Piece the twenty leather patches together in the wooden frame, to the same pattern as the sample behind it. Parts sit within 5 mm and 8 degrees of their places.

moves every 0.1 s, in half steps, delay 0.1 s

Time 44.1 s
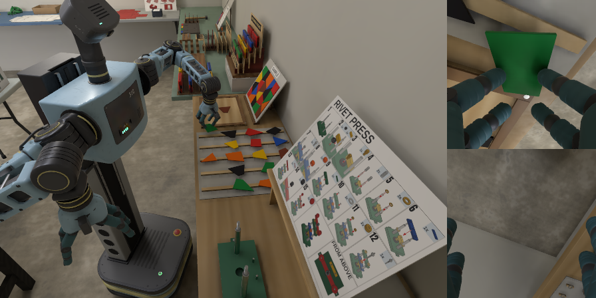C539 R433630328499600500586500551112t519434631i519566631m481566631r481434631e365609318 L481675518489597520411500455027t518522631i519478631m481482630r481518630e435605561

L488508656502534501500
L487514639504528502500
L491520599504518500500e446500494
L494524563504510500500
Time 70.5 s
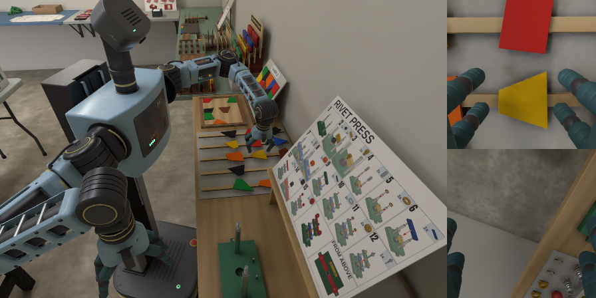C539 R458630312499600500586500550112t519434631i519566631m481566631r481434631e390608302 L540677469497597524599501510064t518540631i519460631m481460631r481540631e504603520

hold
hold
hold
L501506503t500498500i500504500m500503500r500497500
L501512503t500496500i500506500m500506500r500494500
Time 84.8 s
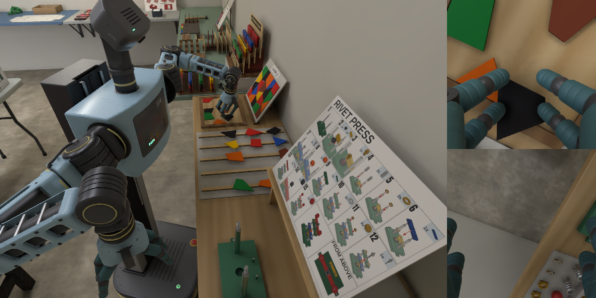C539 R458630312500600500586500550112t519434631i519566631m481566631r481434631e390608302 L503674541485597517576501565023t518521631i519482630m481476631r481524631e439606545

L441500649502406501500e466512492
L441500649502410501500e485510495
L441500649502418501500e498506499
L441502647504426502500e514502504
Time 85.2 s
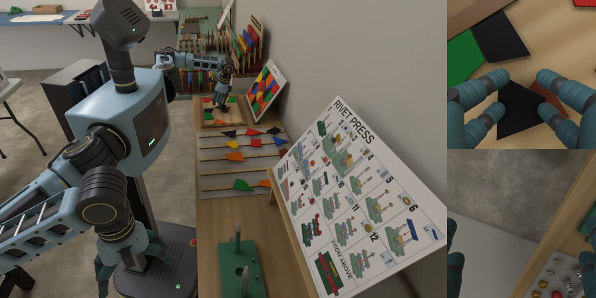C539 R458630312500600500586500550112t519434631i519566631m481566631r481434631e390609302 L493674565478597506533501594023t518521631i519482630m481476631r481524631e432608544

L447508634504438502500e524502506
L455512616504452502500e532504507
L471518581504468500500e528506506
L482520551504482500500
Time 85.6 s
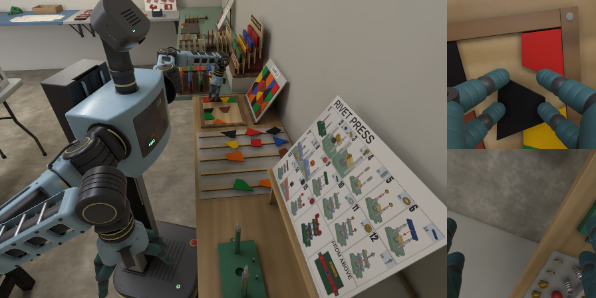C539 R458630312500600500586500550112t519434631i519566631m481566631r481434631e390609302 L484676586476597498499502600023t518521631i519482630m481476631r481524631e435609544

L492516523
hold
hold
L500500500
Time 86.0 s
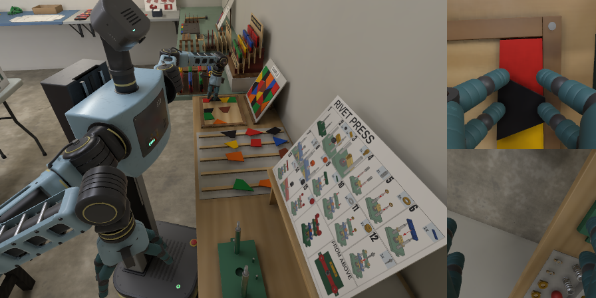C539 R458630312500600500586500550112t519434631i519566631m481566631r481434631e390609302 L483679591476597498493500600023t518521631i519482630m481476631r481524631e438609545

hold
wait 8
L502500496
L501502494
L501504494
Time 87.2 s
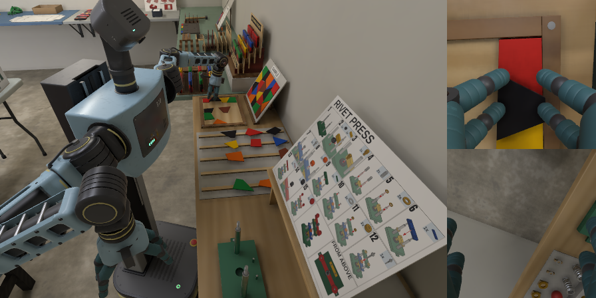C539 R458630312500600500586500550112t519434631i519566631m481566631r481434631e390609302 L483679591476597499494500600023t518521631i519482630m481476631r481524631e438609545

L500504496
L501504498
L501504498
L500504500
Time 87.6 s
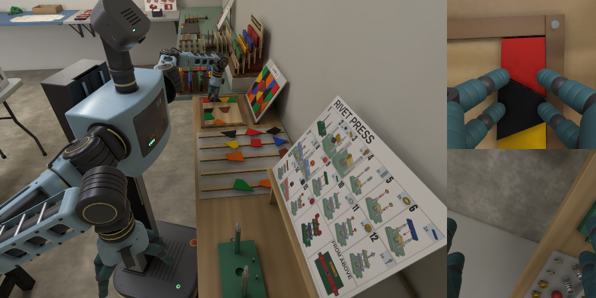C539 R458630312500600500586500550112t519434631i519566631m481566631r481434631e390609302 L483680590476597499494500600023t518521631i519482630m481476631r481524631e438609545

L499502502
Lt500503500i500496500m500502499r500498499
L499496502t500508501i500490501m500496500r500504500
L500496500t500511500i500487501m500492500r500508500
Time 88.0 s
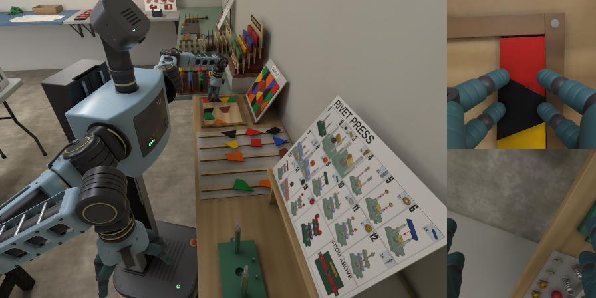C539 R458630312500600500586500550112t519434631i519566631m481566631r481434631e390609302 L483680590476597499494500600024t518521631i519481630m481476631r481524631e438609545

Lt500509500i500489501m500491500r500509500
Lr500506500
hold
hold
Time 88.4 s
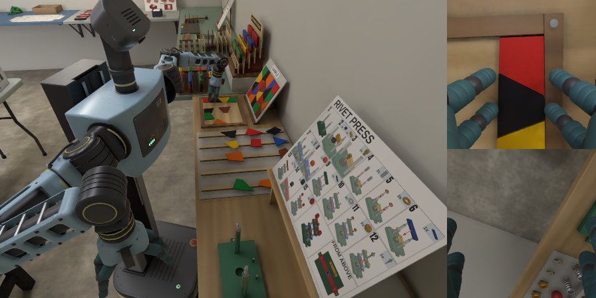C539 R458630312500600500586500550112t519434631i519566631m481566631r481434631e390609302 L483680591476597499494500600047t518532631i519469631m481468631r481532631e438609545

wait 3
L499500497
L500500496
hold
L499498497
hold
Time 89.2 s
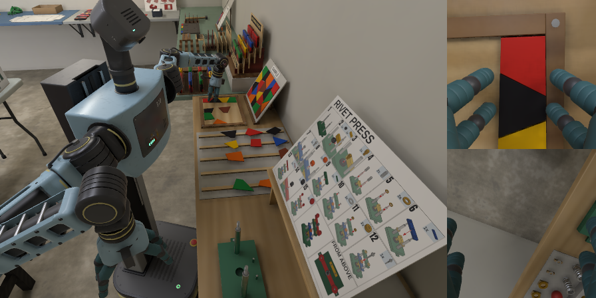C539 R458630312500600500586500550112t519434631i519566631m481566631r481434631e390609302 L483680590476597499494500600049t518533631i519468631m481467631r481533631e438609545

hold
L501486498
L504476491t500502500i500498500m500498500r500502500
L517468462
L530470428i500498500e480502496
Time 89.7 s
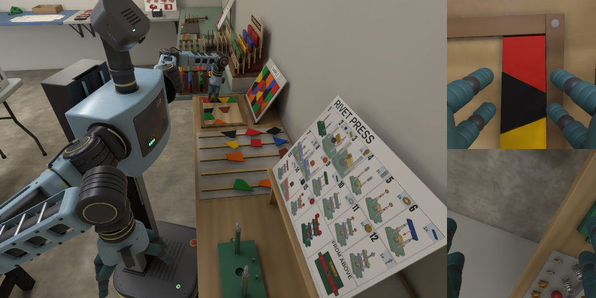C539 R458630312500600500586500550112t519434631i519566631m481566631r481434631e390609302 L484678589476597499494500600051t518534631i519467631m481466631r481533631e437609545

L548478392
L561488367
L571494354
L575498350497498501500e526500505
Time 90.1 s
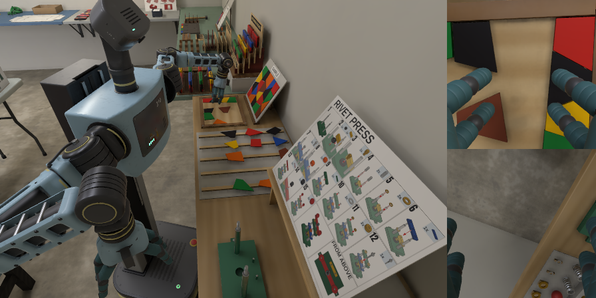C539 R458630312500600500586500550112t519434631i519566631m481566631r481434631e390608302 L491674573476597500494499600053t518535631i519466631m481466631r481534631e435609544

L580498349e547502508
L584500351496498498500e562504508
L591502354499492493500e569502507
L599502356500482485500
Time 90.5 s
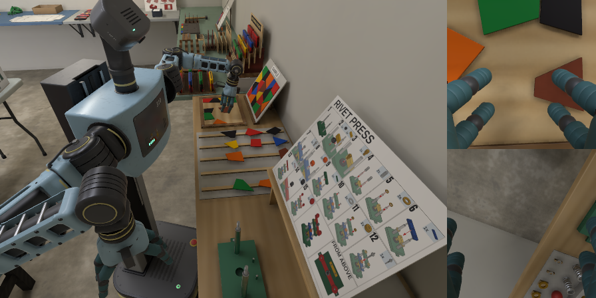C539 R458630312499600500586501550112t519434631i519566631m481566631r481434631e390609302 L503674551476597499493499600053t518535631i519466631m481466631r481534631e441609545

L610504361502468475500
L621504365504460467500
L631504377507452459500
L642502388510450458500
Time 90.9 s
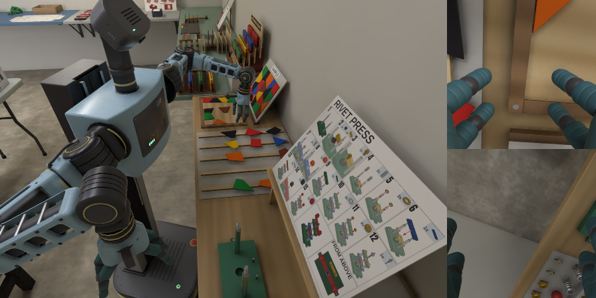C539 R458630312500600500586500550112t519434631i519566631m481566631r481434631e390609302 L523675526489599499476498597053t518535631i519466631m481465631r481534631e454607546

L654498409512450457500
L661496429515452461500
L655498457515458467500
Re500498500 L638500480512468473500e604480448
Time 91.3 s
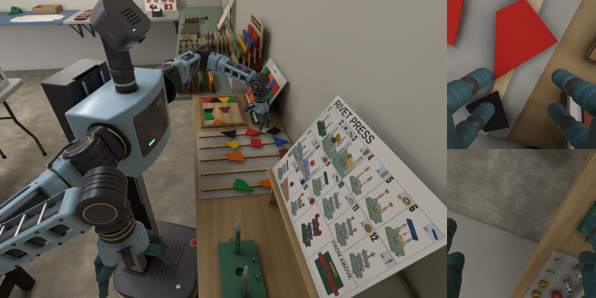C539 R458630312500600500586500550112t519434631i519566631m481566631r481434631e390609302 L548675512510599508450498587053t518535631i519466631m481465631r481534631e473604542

L602506497508480482500
L564508504506488487500
L530508507
L513504506
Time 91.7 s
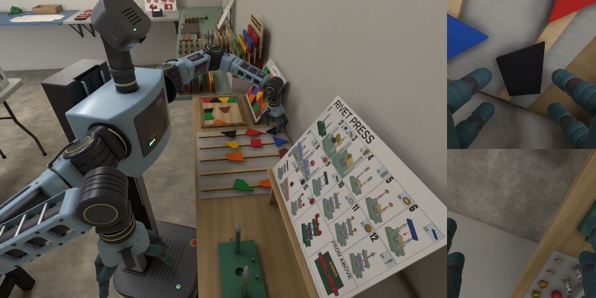C539 R458630312499600500586500550112t519434631i519566631m481566631r481434631e390608302 L564676511517598514440499580053t518535631i519466631m481465631r481534631e488602534

hold
hold
hold
hold
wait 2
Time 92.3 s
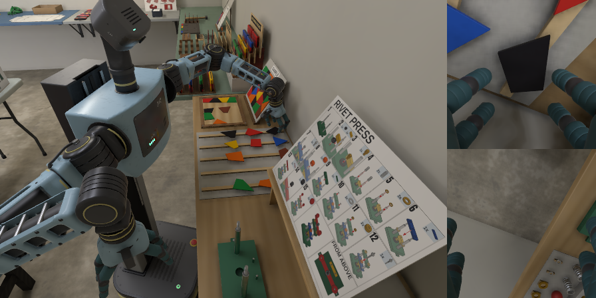C539 R458630312499600500586500550112t519434631i519566631m481566631r481434631e390608302 L566677512519597515440500580053t518535631i519466631m481465631r481534631e489602534

L497498501
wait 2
L503502508t500498500i500503500m500503500r500497500
L509504515t500496500i500506500m500506500r500494500
L512508516500498500500t500498500i500503500m500503500r500497500
L511510514t500496499i500505499m500505499r500495499
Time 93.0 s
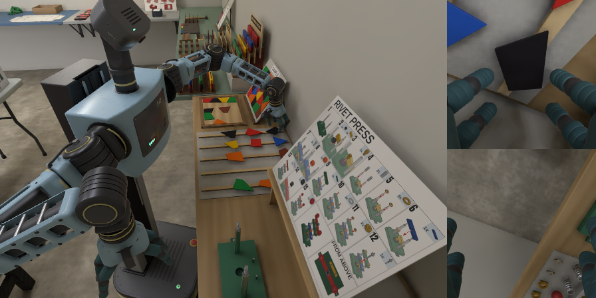C539 R458630312499600500586500550112t519434631i519566631m481566631r481434631e390608302 L567677513519597515440500580047t518532631i519469631m481469631r481531631e489602534

L507514510t500499500i500499500m500499500r500501500
L500516504t500495500i500506500m500505500r500495500
L497512501t500489501i500512501m500511501r500489501
L496506498t500489500i500512500
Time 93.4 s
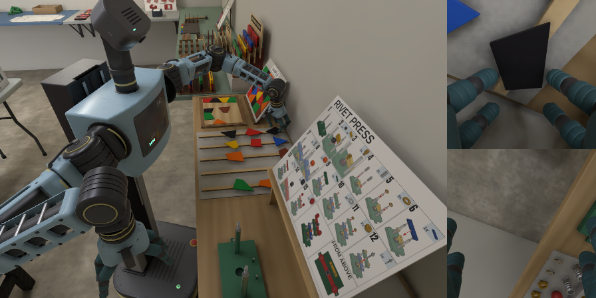C539 R458630312499600500586500550112t519434631i519566631m481566631r481434631e390608302 L568680515518597515439500579039t518528631i519472631m481472631r481528631e490602533

L496500498t500495500i500502500m500505500r500496500
L495500498t500496499i500508498m500506498r500494498
Li500507498
Lm500503499
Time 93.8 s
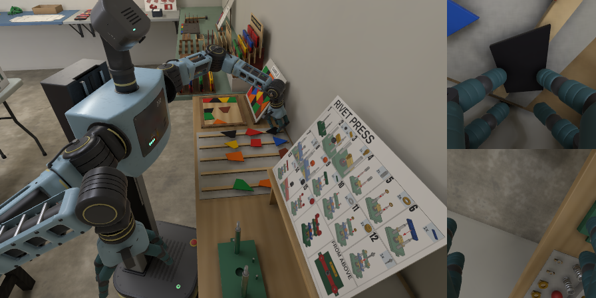C539 R458630312499600500586500550112t519434631i519566631m481566631r481434631e390608302 L568680514519597515439500579026t518521631i519479631m481481630r481519631e490602533

L496498498
L496496498
L495486498
L488474497
L461468489500504500500
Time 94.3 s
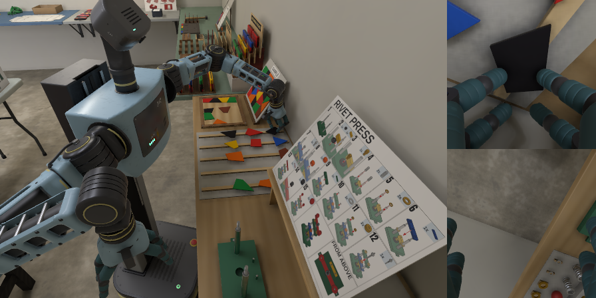C539 R458630312499600500586501550112t519434631i519566631m481566631r481434631e390608302 L568680514519597515439500579025t518521631i519479631m481483630r481516630e490602533

L427470481500508500500
L388478486500516500500
L361486498498522499500
L352494528499528502500
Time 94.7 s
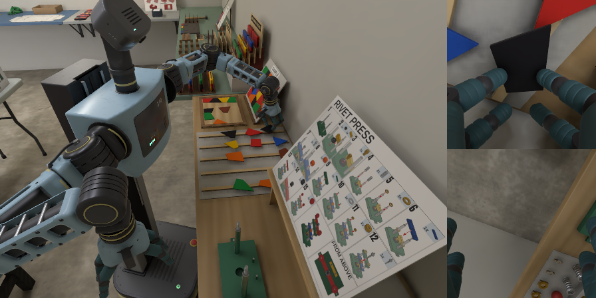C539 R458630312499600500586501550112t519434631i519566631m481566631r481434631e390608302 L558675512519597514442500581025t518521631i519479631m481483630r481516630e482602538

L358498559499532502500e331536541
L376500592499534502500e330538523
L396500616499536502500e333536507
L414502635499536502500
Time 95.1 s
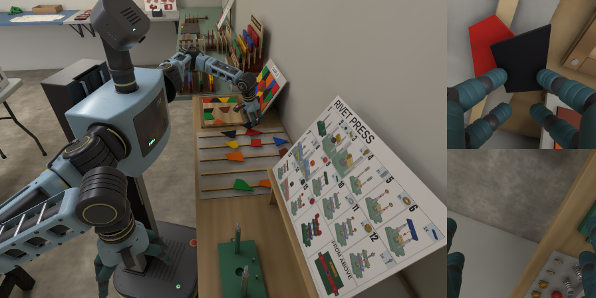C539 R458630312499600500586500550112t519434631i519566631m481566631r481434631e390608302 L536674519522597510456500590025t518521631i519479631m481483630r481516630e456607546

L431500646502538501500
L445500653502536501500e423510486
L456500658502536501500e450508489
L466502660502532501500e476506494
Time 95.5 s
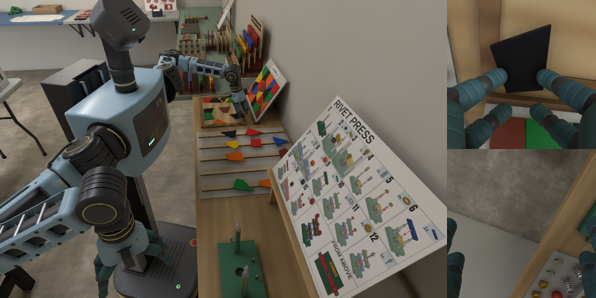C539 R458630312500600500586500550112t519434631i519566631m481566631r481434631e390608302 L523674541523597505476501597025t518521631i519479631m481483630r481516630e435611544

L473504659502530501500e498504499
L479508646502524501500e518504504
L485514627503518499500e528504506
L491520590503512499500e528502506
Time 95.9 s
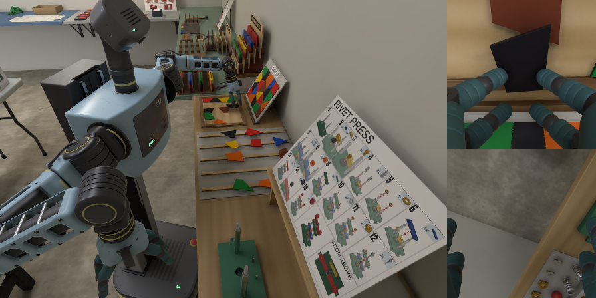C539 R458630312500600500586500550112t519434631i519566631m481566631r481434631e390609302 L519675567523597501494501600025t518521631i519479631m481483630r481516630e433612544

L495524555e521504503
L498516525
hold
L499502502
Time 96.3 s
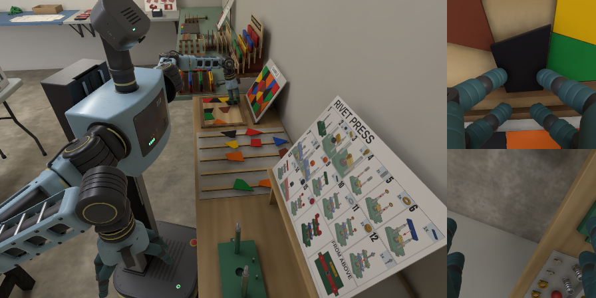C539 R458630312500600500586500550112t519434631i519566631m481566631r481434631e390608302 L517678579524597500499501600025t518521631i519479631m481483630r481516630e437613544

hold
hold
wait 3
L502500496
hold
